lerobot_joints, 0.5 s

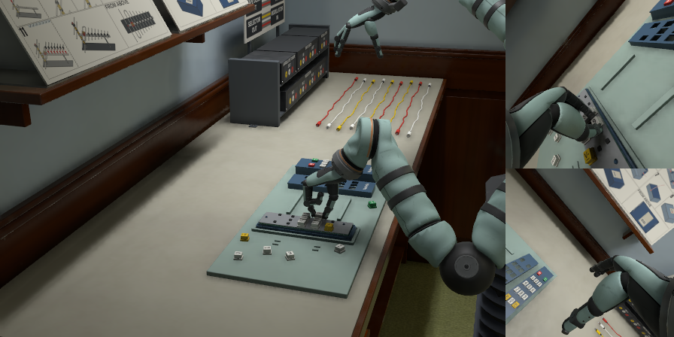R joints 127 71 -81 113 -123 98 -138, 517 -135 1095, 0 0 -100, 100 0 0, 81, tips 13 -10 103, 18 89 104, 3 90 105. L joints 36 32 -6 121 67 -122 70, 531 230 845, 3 -1 -100, -100 4 -3, 4, tips 13 -27 105, 13 -50 105, 6 -37 56. Torso joints 162. Base. Camera 284 1442 1429, 28 -89 -37, -96 -30 -2
{"right_j1.pos": 127.2, "right_j2.pos": 70.5, "right_j3.pos": -80.9, "right_j4.pos": 113.1, "right_j5.pos": -123.2, "right_j6.pos": 98.2, "right_j7.pos": -137.9, "right_grip.pos": 100, "right_thumb_x.pos": 12.6, "right_thumb_y.pos": -10.3, "right_thumb_z.pos": 103.3, "right_index_x.pos": 17.8, "right_index_y.pos": 89.0, "right_index_z.pos": 104.3, "right_middle_x.pos": 3.4, "right_middle_y.pos": 89.6, "right_middle_z.pos": 105.3, "left_j1.pos": 36.5, "left_j2.pos": 32.5, "left_j3.pos": -6.2, "left_j4.pos": 121.4, "left_j5.pos": 66.5, "left_j6.pos": -122.0, "left_j7.pos": 69.9, "left_grip.pos": 4, "left_thumb_x.pos": 12.6, "left_thumb_y.pos": -27.2, "left_thumb_z.pos": 104.8, "left_index_x.pos": 13.3, "left_index_y.pos": -49.7, "left_index_z.pos": 105.3, "left_middle_x.pos": 5.5, "left_middle_y.pos": -36.9, "left_middle_z.pos": 56.3, "t1.pos": 162.2, "forward.pos": 0.0, "left.pos": 0.0, "turn_left.pos": 0.0}

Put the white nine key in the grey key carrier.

{"right_j1.pos": 127.2, "right_j2.pos": 70.5, "right_j3.pos": -80.9, "right_j4.pos": 113.0, "right_j5.pos": -123.3, "right_j6.pos": 98.1, "right_j7.pos": -137.9, "right_grip.pos": 100, "right_thumb_x.pos": 12.6, "right_thumb_y.pos": -10.3, "right_thumb_z.pos": 103.3, "right_index_x.pos": 17.8, "right_index_y.pos": 89.0, "right_index_z.pos": 104.3, "right_middle_x.pos": 3.4, "right_middle_y.pos": 89.6, "right_middle_z.pos": 105.3, "left_j1.pos": 36.0, "left_j2.pos": 32.4, "left_j3.pos": -6.4, "left_j4.pos": 121.1, "left_j5.pos": 65.6, "left_j6.pos": -120.8, "left_j7.pos": 69.0, "left_grip.pos": 0, "left_thumb_x.pos": 13.3, "left_thumb_y.pos": -33.0, "left_thumb_z.pos": 103.3, "left_index_x.pos": 13.8, "left_index_y.pos": -43.7, "left_index_z.pos": 103.5, "left_middle_x.pos": 5.5, "left_middle_y.pos": -36.8, "left_middle_z.pos": 56.8, "t1.pos": 162.2, "forward.pos": 0.0, "left.pos": -0.2, "turn_left.pos": 0.0}
